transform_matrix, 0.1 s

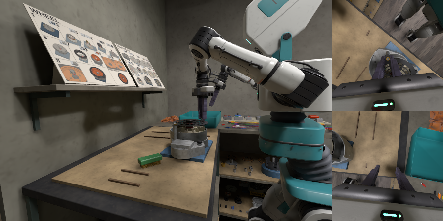R 428 -320 1064, 38 5 -93, 14 -99 0, 60. L 407 -34 1013, 0 0 -100, -82 57 0, 19. Base. Camera 154 806 1153, 50 -86 -11, -87 -50 -3
right matrix: 0.916 0.136 0.376 0.428 0.127 -0.991 0.051 -0.320 0.380 0.001 -0.925 1.064; gripper: 0.060
left matrix: -0.568 -0.823 0.002 0.407 -0.823 0.568 -0.003 -0.034 0.001 -0.003 -1.000 1.013; gripper: 0.019
base: 0.000 0.000 0.000

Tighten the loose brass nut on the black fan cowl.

right matrix: 0.916 0.136 0.376 0.428 0.126 -0.991 0.051 -0.320 0.380 0.001 -0.925 1.064
left matrix: -0.551 -0.835 0.002 0.406 -0.835 0.551 -0.002 -0.034 0.001 -0.003 -1.000 1.013; gripper: 0.000
